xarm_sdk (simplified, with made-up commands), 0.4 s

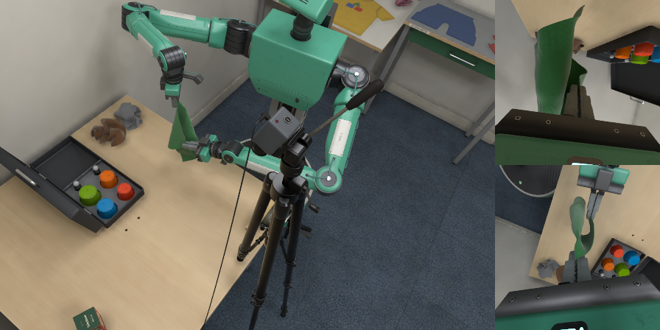R 453 -313 379, -1 0 -100, 90 43 -1, 2. L 479 -256 195, 7 -95 -31, 100 8 -1, 3. Base. Camera 1292 260 1418, -56 -17 -81, -43 90 11
right.set_servo_cartesian([453.4, -313.1, 378.7, -179.4, 0.0, 115.3])
right.set_gripper_position(15)
left.set_servo_cartesian([479.5, -255.5, 195.3, -178.5, 71.8, 96.0])
left.set_gripper_position(19)
base.move(0.0, 0.0, 0.0)

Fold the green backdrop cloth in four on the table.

right.set_servo_cartesian([453.4, -313.0, 378.8, -179.4, 0.0, 115.4])
right.set_gripper_position(0)
left.set_servo_cartesian([480.1, -255.6, 195.1, -178.4, 71.8, 96.1])
left.set_gripper_position(0)
base.move(-0.2, 0.1, 0.0)
